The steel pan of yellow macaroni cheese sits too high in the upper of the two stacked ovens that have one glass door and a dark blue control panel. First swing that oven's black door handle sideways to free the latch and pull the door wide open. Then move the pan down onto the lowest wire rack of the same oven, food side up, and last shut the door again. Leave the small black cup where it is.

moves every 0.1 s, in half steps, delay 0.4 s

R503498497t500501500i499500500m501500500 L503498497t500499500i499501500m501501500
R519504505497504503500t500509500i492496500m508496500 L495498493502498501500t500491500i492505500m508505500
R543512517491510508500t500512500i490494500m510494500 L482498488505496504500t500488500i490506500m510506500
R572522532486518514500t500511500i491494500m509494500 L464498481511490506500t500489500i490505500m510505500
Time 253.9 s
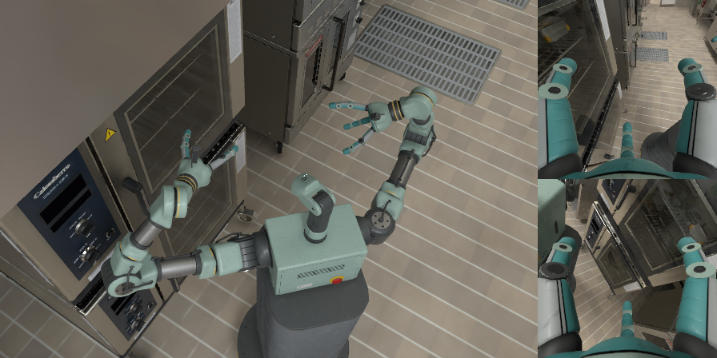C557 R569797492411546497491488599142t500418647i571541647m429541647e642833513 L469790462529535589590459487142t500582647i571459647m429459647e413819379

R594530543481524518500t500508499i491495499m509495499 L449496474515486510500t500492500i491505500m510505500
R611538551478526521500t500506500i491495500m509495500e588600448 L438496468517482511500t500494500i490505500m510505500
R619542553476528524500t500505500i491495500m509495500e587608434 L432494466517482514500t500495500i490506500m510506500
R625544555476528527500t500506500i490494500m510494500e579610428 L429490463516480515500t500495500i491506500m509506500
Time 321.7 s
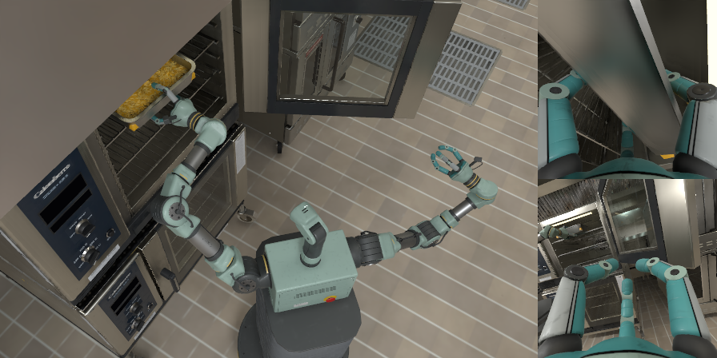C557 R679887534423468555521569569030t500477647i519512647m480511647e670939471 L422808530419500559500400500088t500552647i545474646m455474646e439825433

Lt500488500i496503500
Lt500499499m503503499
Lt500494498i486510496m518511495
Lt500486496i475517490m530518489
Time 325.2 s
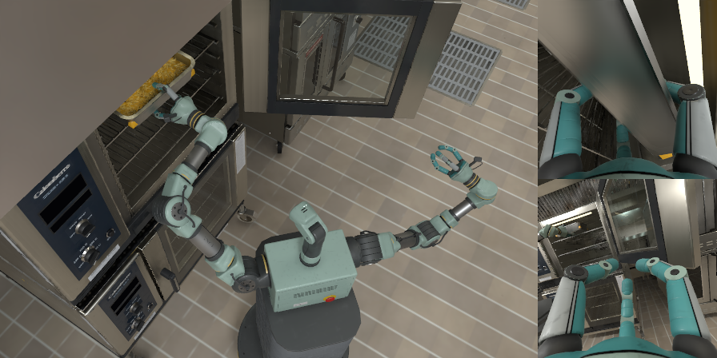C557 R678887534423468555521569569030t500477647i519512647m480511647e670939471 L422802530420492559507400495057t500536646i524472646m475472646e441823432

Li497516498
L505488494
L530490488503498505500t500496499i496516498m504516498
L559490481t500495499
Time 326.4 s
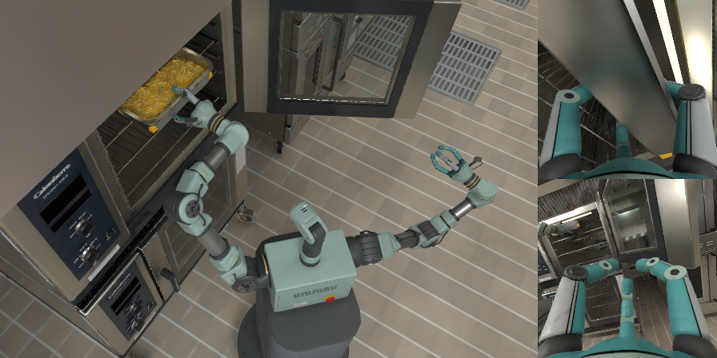C557 R679887534423468555521569569030t500477647i519512647m480511647e670939471 L440802525418490556509401494058t500537646i525472646m475472646e450816431

L513576506
L504564508
L502536504
hold
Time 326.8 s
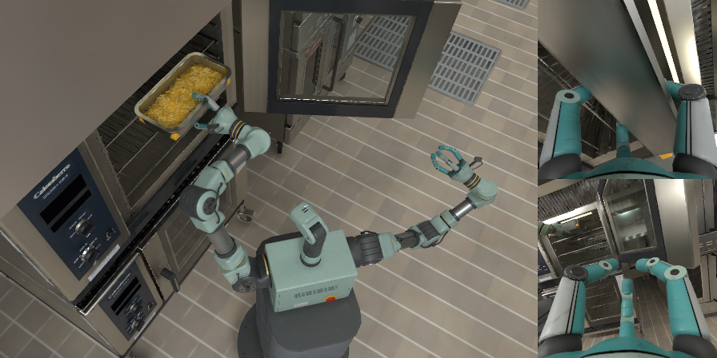C557 R679887534423468555521569569030t500477647i519512647m480511647e670939471 L454807522416489554509401494058t500537646i524472646m475472646e462811432

hold
hold
hold
L498492496
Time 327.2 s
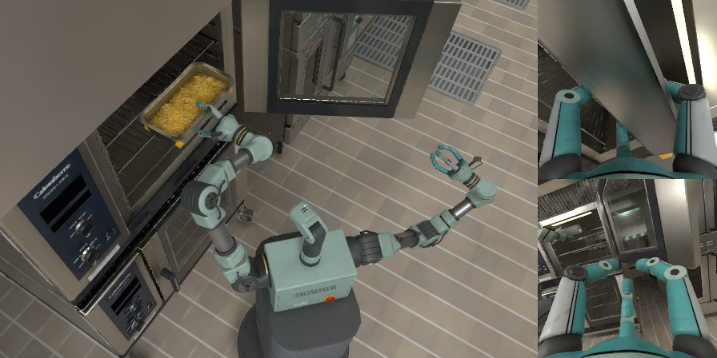C557 R678887534423468555521569569030t500477647i519512647m480511647e670939471 L455819524416490553509401495058t500537646i524472646m475472646e463812435

R497498497 L498494496
R498506496e500508503 L498500496e505508504
R498516496e500520503 L499510494e505520504
R501530496e502534501 L499524494e505536504
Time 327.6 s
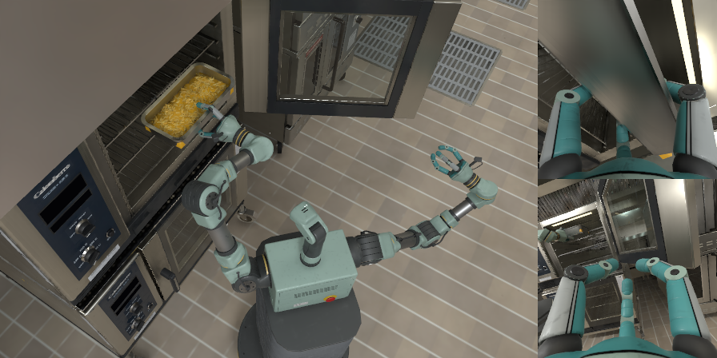C557 R679887534423468555521569569030t500477647i519512647m480511647e670939471 L456819523416490553509401495058t500537646i524472646m475472646e463812436

R501542496e500546503 L499536494i496516498m504516498e503548505
R500554497e500554500 L498548496e502556507
R498564496e498560499 L498558496e502558510
R498562496e498560499 L498556496e502558510
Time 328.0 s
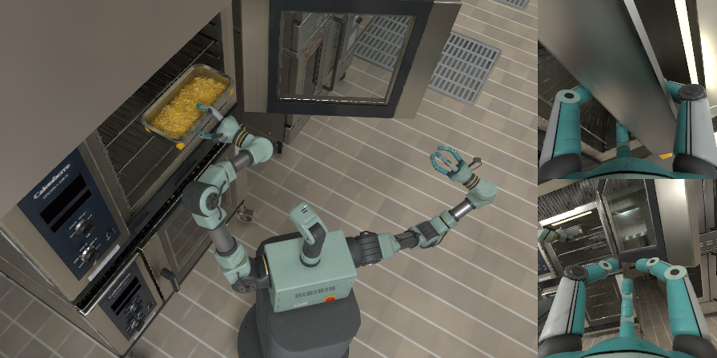C557 R678889534423468555521569569030t500477647i519512647m480511647e670940471 L455821523416490553509401495058t500537646i524472646m475472646e463813436

R499558494e500558500 L499552494e502556507
R499552494e499554502 L499546494e503556505
R499550494e500552503 L499542494e503556505
R500550497e500554503 L499544494e503556505
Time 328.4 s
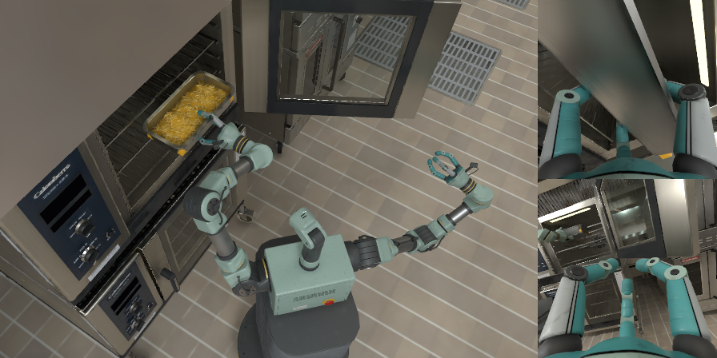C557 R678898534423468555521569569030t500477647i519512647m480511647e670948471 L455830523416490553509401495058t500537646i524472646m475472646e463821436

R500552497e500554503 L500546497e503558505
R500554497e502556501 L500548497e503558505
R498552496e500556503 L500546497e503558505
R498552496e499556502 L499546494e503558505
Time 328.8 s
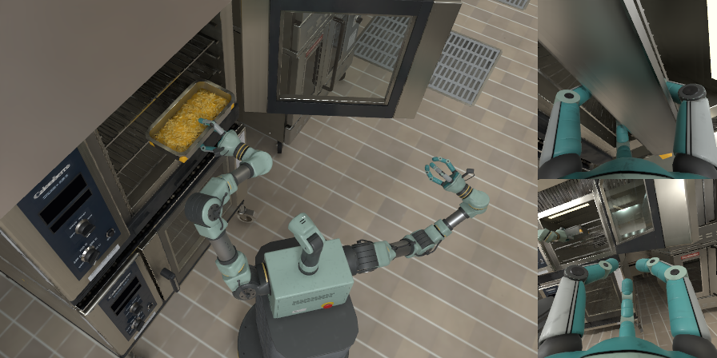C557 R679908534423468555521569569030t500477647i519512647m480511647e670957471 L455840523416490553509401495058t500537646i524472646m475472646e463830436

R499552494e499556502 L499546494e501558506
R501554496e499556502 L499548494e502558507
R501554496e499556502 L498548496e502558507
R500552497e500554503 L500546497e503558505
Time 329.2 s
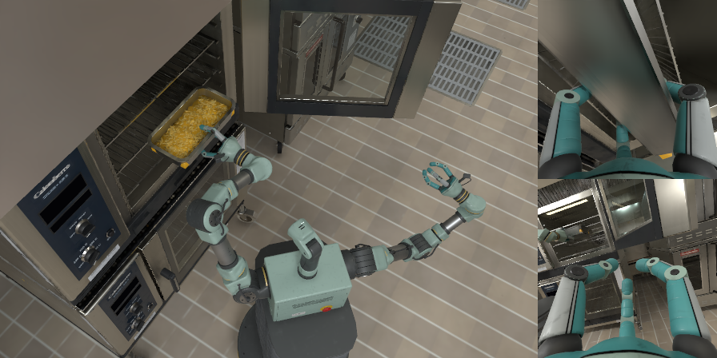C557 R678917534423468555521569569030t500477647i519512647m480511647e670966471 L455849524416490553509401495058t500537646i524472646m475472646e464839436

R498552496e500556503 L500546497e503558505
R498552496e500556500 L499546494e503558505
R498552496e500556500 L499546494e502558504
R500552497e500556503 L499546494e502558504
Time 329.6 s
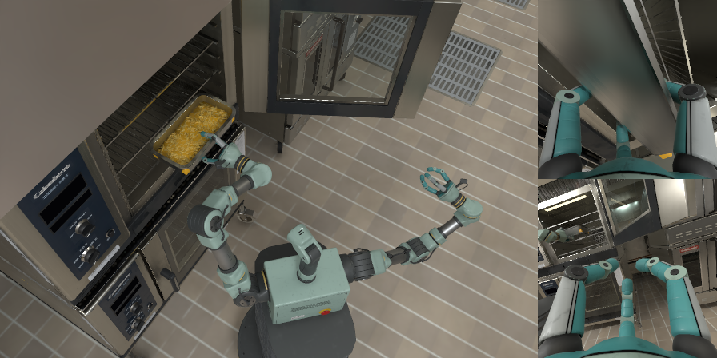C557 R679926534423468555521569569030t500477647i519512647m480511647e670976471 L455858523416490553509401495058t500537646i525472646m475472646e463848436

R500548497e502554504 L498542496e503558503
R500538497e502548507 L500532497e503554503
R500526497e501534506 L500520497e505540504
hold
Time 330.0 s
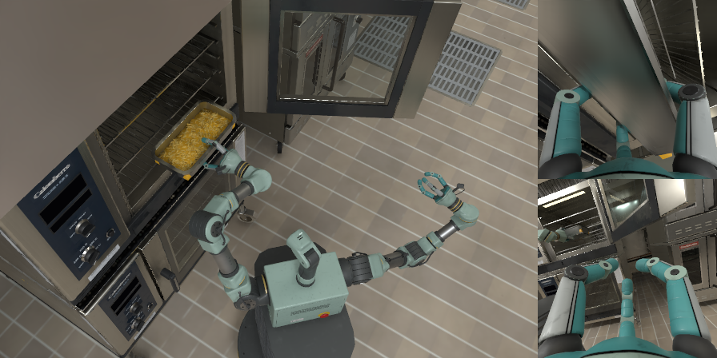C557 R678935534423468555521569569030t500477647i519512647m480511647e670985471 L455867523416490553509401495058t500537646i525472646m475472646e463857436

hold
hold
L494492498
L476492511
